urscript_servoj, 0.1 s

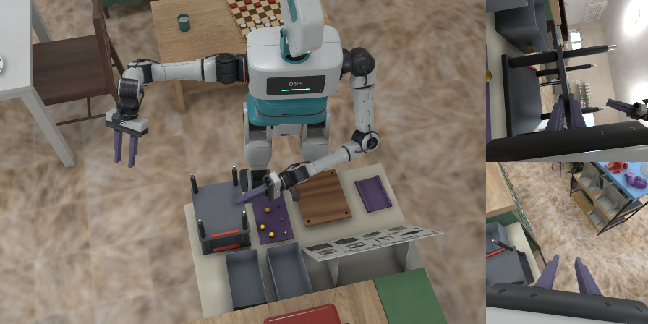R joints 118 91 -78 98 -101 103 27, 411 -586 381, 46 -21 -86, -42 -91 0, 40. L joints 31 11 -68 89 -119 2 62, 456 -224 133, 40 -91 0, 0 0 100, 12. Torso joints 337. Base. Camera 1310 -186 1819, -52 -1 -85, 4 100 -3
servoj([2.0528, 1.5812, -1.3570, 1.7127, -1.7569, 1.8021, 0.4728]) # right
rq_move(175) # right
servoj([0.5437, 0.1849, -1.1861, 1.5497, -2.0798, 0.0352, 1.0757]) # left
rq_move(231) # left
set_torso([0.337])
set_base([0.000, 0.000, 0.0000])

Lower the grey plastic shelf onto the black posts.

servoj([2.0531, 1.5818, -1.3566, 1.7136, -1.7566, 1.8026, 0.4730]) # right
servoj([0.5675, 0.1933, -1.2255, 1.5340, -2.0618, -0.0058, 1.0829]) # left
rq_move(255) # left
